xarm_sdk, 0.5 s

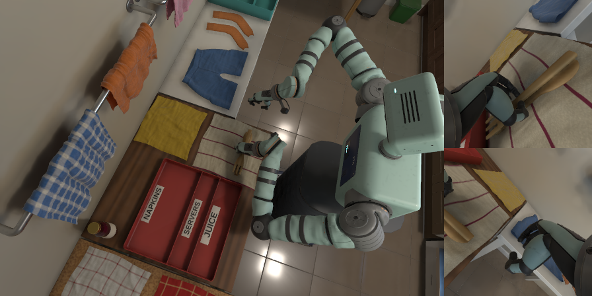R 460 -182 107, 0 0 -100, 100 0 0, 15, tips 14 20 90, 14 59 92, 5 36 62. L 457 11 20, 0 0 -100, -100 -3 0, 4, tips 14 -26 90, 15 -49 91, 5 -37 54. Base. Camera 501 429 1024, 4 -38 -92, -95 -31 8
right.set_servo_cartesian([459.6, -182.4, 107.1, -179.9, 0.0, 90.1])
right.set_gripper_position(158)
right.move_thumb(14.4, 20.1, 90.4)
right.move_index(14.3, 59.0, 91.7)
right.move_middle(5.0, 36.4, 62.4)
left.set_servo_cartesian([457.3, 11.1, 19.9, -179.9, 0.2, -88.3])
left.set_gripper_position(42)
left.move_thumb(14.3, -26.3, 90.5)
left.move_index(15.3, -48.8, 91.3)
left.move_middle(5.5, -37.1, 54.3)
base.move(0.0, 0.0, 0.0)

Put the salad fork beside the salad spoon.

right.set_servo_cartesian([459.7, -182.5, 107.1, -179.9, 0.0, 90.1])
right.set_gripper_position(163)
right.move_thumb(14.3, 20.1, 90.3)
right.move_index(14.3, 59.0, 91.6)
right.move_middle(5.0, 36.4, 62.5)
left.set_servo_cartesian([456.9, 10.4, 13.8, -179.9, 0.3, -87.8])
left.set_gripper_position(0)
left.move_thumb(14.5, -29.4, 89.2)
left.move_index(16.2, -45.1, 90.2)
left.move_middle(5.4, -37.1, 54.2)
base.move(0.1, 0.1, 0.0)
